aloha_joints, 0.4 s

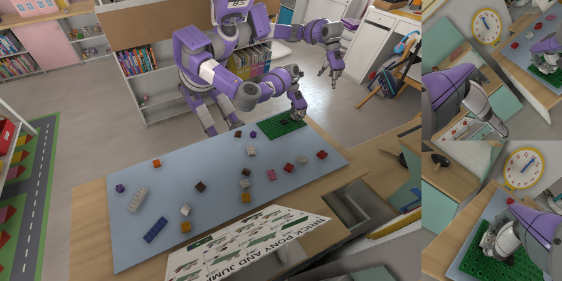R joints 108 -1 -93 94 40 -102 109, 489 120 42, 1 1 -100, 96 -28 0, 26, tips 15 26 124, 23 66 125, 6 66 125, -10 43 55. L joints 65 69 -15 115 77 -77 5, 500 311 162, 0 0 -100, -90 43 0, 71, tips 15 12 123, 15 -104 124, 6 -44 74, -10 -41 66. Torso joints 327. Base. Camera 789 -665 753, -51 38 -77, 65 76 -5
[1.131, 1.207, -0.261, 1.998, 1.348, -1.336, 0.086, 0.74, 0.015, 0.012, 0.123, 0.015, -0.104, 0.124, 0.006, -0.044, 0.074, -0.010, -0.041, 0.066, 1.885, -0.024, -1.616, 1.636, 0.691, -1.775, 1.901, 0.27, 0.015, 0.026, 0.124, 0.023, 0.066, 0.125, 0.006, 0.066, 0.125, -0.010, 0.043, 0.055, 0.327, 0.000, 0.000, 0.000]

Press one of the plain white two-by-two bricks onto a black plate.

[1.135, 1.203, -0.264, 1.993, 1.346, -1.339, 0.083, 0.74, 0.015, 0.012, 0.123, 0.015, -0.106, 0.124, 0.006, -0.044, 0.074, -0.010, -0.041, 0.066, 1.868, -0.028, -1.630, 1.616, 0.675, -1.760, 1.901, 0.11, 0.017, 0.048, 0.116, 0.022, 0.055, 0.122, 0.006, 0.056, 0.121, -0.010, 0.043, 0.056, 0.327, 0.000, 0.000, 0.000]
